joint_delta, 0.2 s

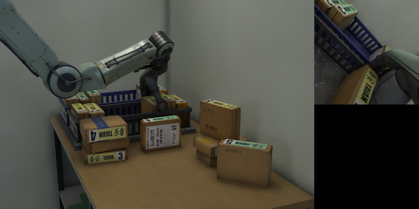R joints 1 31 79 36 -94 -80, 693 109 101, 18 -1 -98, 12 99 1, 115, tips 22 -18 145, 29 133 145, 6 131 148, -16 127 145. Torso joints 617. Base. Camera -22 -1221 521, 46 84 -27, 88 -48 -1

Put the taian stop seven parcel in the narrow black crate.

R501502500499499503500t499500501i500499501m500500499r500501500 B500500500
